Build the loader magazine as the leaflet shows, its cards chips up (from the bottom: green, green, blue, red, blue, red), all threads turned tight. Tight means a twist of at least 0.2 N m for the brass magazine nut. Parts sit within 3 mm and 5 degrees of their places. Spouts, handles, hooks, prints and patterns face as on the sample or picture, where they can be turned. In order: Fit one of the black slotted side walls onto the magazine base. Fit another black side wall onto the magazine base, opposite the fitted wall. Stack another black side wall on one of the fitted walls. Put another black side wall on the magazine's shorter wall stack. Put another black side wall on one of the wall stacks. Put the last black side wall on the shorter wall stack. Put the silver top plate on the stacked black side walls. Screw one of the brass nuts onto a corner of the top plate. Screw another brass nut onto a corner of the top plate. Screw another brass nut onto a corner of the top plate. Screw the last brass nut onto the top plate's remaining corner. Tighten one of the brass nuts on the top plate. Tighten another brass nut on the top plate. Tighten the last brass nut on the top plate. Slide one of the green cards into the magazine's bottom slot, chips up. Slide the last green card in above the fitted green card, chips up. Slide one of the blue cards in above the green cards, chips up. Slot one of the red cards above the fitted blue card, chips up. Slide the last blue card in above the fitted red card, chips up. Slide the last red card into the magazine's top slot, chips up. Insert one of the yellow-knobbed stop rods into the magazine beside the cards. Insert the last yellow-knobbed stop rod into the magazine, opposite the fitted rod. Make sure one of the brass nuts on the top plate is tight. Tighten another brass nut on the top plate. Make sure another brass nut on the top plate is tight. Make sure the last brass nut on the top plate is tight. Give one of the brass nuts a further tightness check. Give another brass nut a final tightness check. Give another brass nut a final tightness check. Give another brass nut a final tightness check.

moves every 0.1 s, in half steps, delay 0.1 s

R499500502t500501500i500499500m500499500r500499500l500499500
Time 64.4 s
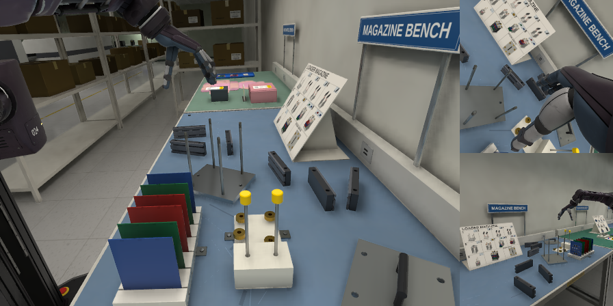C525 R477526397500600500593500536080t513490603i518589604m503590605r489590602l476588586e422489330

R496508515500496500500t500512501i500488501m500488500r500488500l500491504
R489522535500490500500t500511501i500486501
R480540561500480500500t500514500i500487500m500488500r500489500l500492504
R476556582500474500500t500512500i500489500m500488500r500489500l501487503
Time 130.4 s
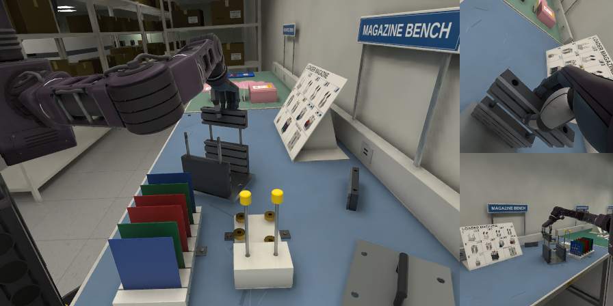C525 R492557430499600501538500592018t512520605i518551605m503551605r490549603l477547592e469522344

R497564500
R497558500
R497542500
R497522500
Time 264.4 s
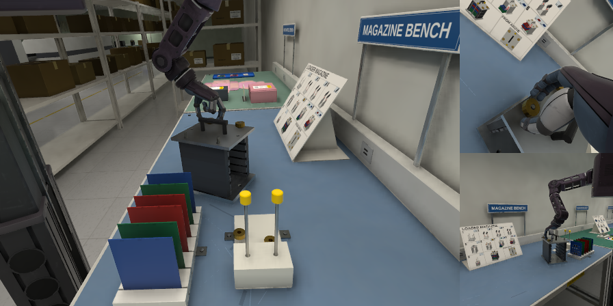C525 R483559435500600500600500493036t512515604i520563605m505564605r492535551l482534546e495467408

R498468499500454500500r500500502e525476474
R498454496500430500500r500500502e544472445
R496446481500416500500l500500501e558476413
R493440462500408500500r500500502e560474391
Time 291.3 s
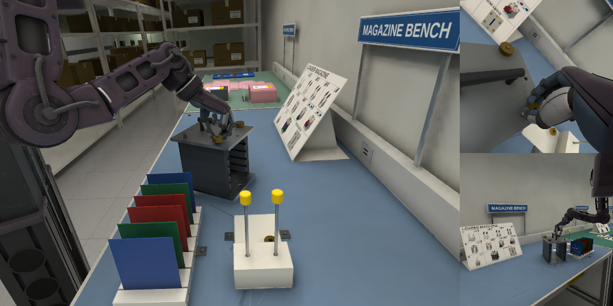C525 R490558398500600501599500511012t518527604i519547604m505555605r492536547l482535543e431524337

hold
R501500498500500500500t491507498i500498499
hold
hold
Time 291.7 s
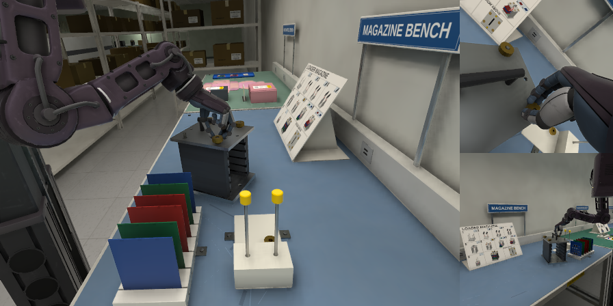C525 R490558399500600501599500510012t517527604i520548604m506555606r492536547l482535543e431524337

Rt497510497i499497499
hold
Rt496509497
Rt495503499i500502500m499496498r500500501l500500501
Rt495495500i500509501m499502499r500499505l500499503
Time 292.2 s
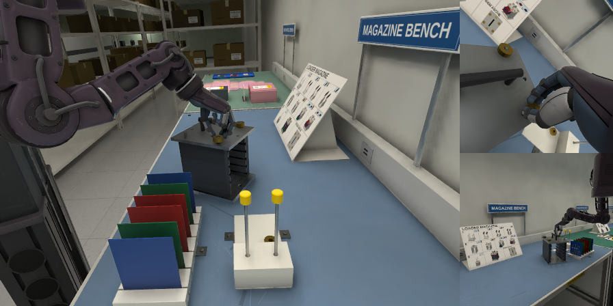C525 R490558399500600501599500510011t518528603i520548604m506556606r492536547l482535543e431524337

Rt494489501i501512501m499505500r500497506l500499504
Rt494489501i500511501m500505500r500499506l500499503
Rt495492500i500507500m500504500
Rt498497500i500502500m500502500r500500502l500500501
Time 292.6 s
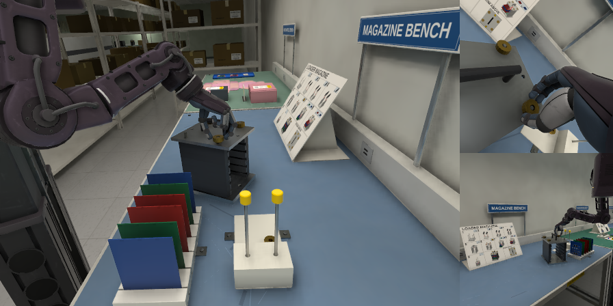C525 R490558397500600501599500510030t513518604i520561606m505561606r492534554l482534547e431524337

Rl500500501
R499500504500494500500t501501500r500500501l501499503
R498502499497474500500m500499500e500494482
R498504496497448500500l500500501
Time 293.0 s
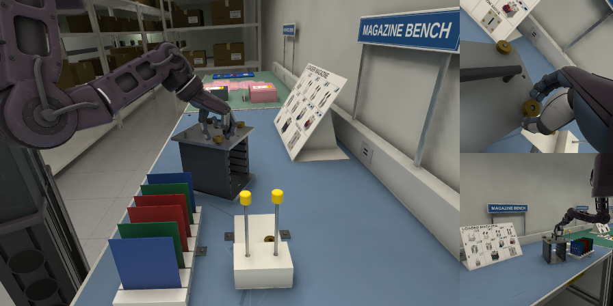C525 R490558398500600501599500513033t512516604i520562605m505562605r492534555l482533549e432523336

R498504499498416499500
R500502500500394500500
R500500503500380500500l501499501
R500500503502378501500
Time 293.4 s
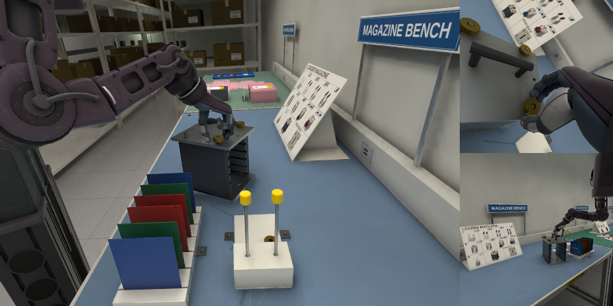C525 R490559397501600499577500563032t513517604i520562605m505561605r492534555l482533549e448514319

R499500504500376503500
R500500500500378503500
R503498500499378502500e621422508
R504498498502378501500
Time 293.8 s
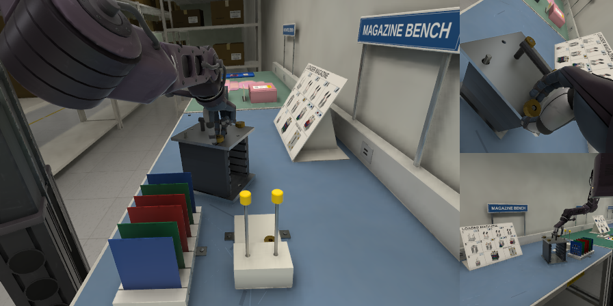C525 R490559397500600499508501600032t513517604i520562605m505561605r492534556l483532550e475496313

R500498503502378501500
R497498503500376503500
R496498505500376503500
R496498505500376503500e564494588
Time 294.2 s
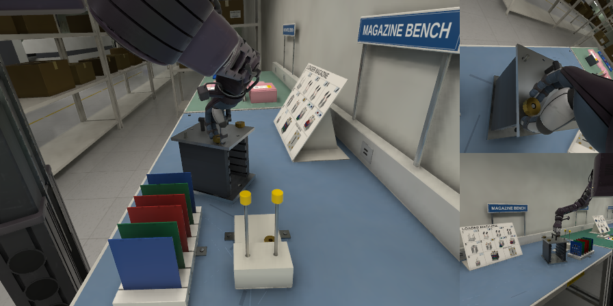C525 R490559397501600499435501576032t513517604i520562605m505561605r492534556l483532550e486495324

R497498503499376502500e576470596
R500498503500374500500e581452602
R499498502498374499500e573446609
R499498502498374499500e567436616
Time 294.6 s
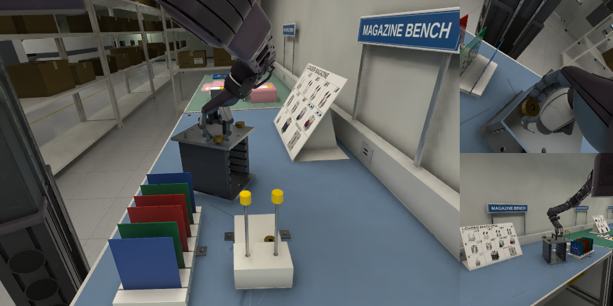C525 R490559397500600501400500507032t513517604i520562605m505561605r492534556l483532550e500488343

R500498500498376499500e556428623
R500498500497378500500e542428624
R497498500497376500500e528426625
R497500500498376499500e514426629
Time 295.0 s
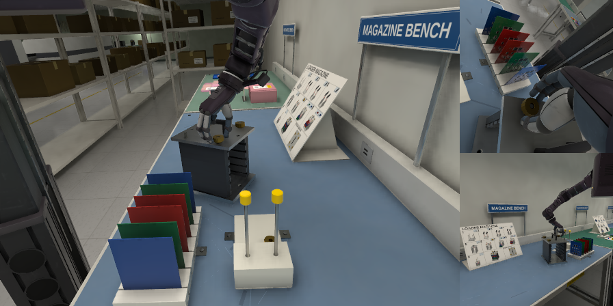C525 R490559397500600501426500433032t513517604i520562605m505561605r492534556l483532550e509475365

R498498499498376499500e502430619
R498498499498378499500e489444609
R498498499498380499500
R498498499498384499500
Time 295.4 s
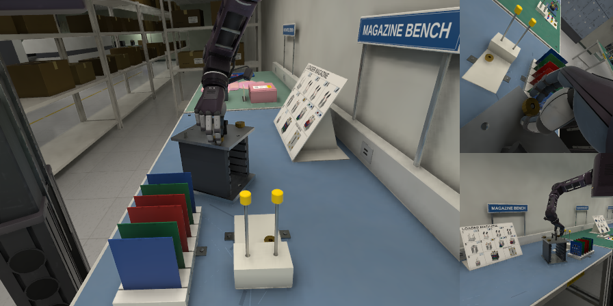C525 R490559397500600500498500400032t513517604i520562605m505561605r492534556l483532550e508464386

R497498500500404500500
R496500502500428500500
R496500502500460500500
hold
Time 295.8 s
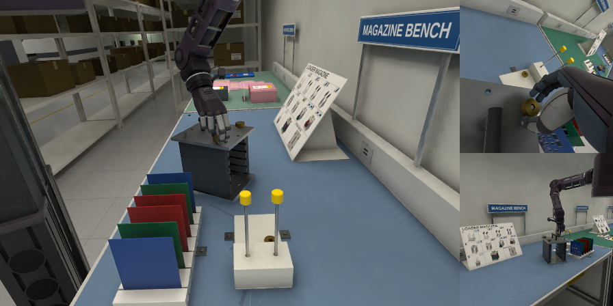C525 R490559397500600500554500416032t513517604i520562605m505561605r492534556l483532550e506463391

hold
Ri500498500m500498500
Rt500504500i500494500m500495500
Rm500495500
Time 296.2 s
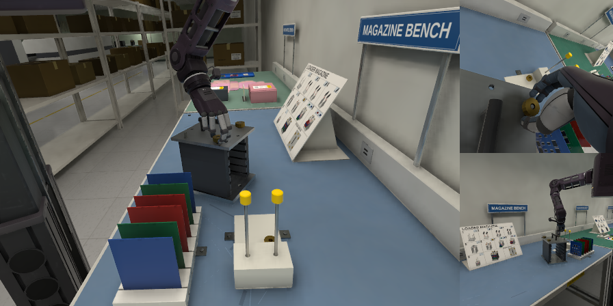C525 R490559397500600500557500418029t513517604i520559606m505559605r492534556l483532550e506463392

R499500502t500504500i500494500m500495500
R499500502498504499500t500504500m500495500
R499500502500522500500t500504500i499499499m500499499
R496498502500546500500t500502499i499497499m500498499
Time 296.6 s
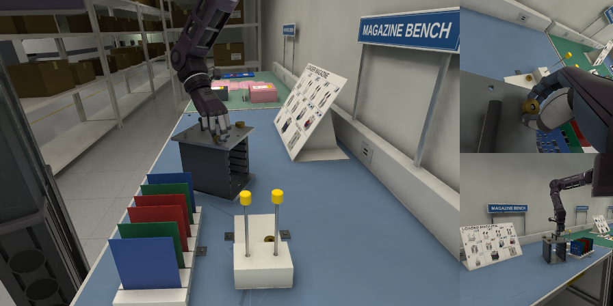C525 R490559397500600500553500415022t513521605i520555606m505555606r492534556l483532550e506463391

R497500500500580500500t501507498i499495498m500496498r500500498l500500498
R497500500500604500500t502510497i499492498m500493497
R499500502500620500500t502511498m500494498r500500497l501500498
R499498502500622500500l501500498
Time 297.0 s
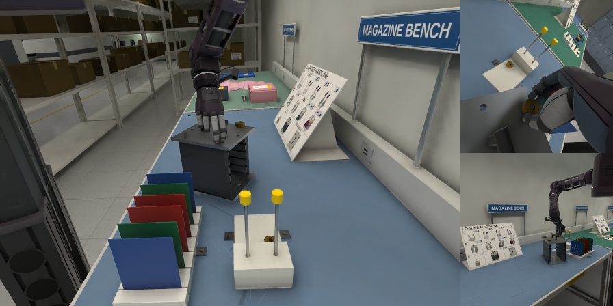C525 R490559397500600500495500400020t512522604i520555605m506555605r492534553l483532549e508466383

R499498502500622500500r500500498
R499500502501622498500r500500498l500500498e511512425
R499500502501622498500r500500498l500500498
R499500502500622500500
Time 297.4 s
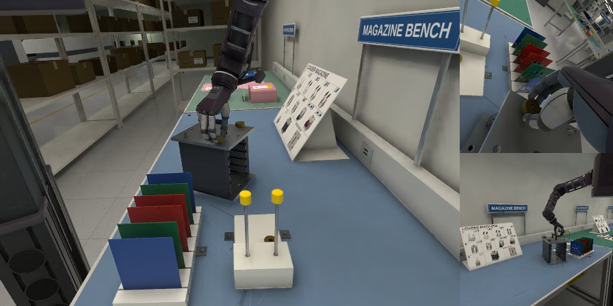C525 R490559397500600500425500434020t512522604i520555605m506555605r492534551l483533546e510468369

R499500502500624500500t503510497r500500498l500500498
R499500502500622500500
R499498502501620498500
R499500502501622498500m499494498r500501498l500501499
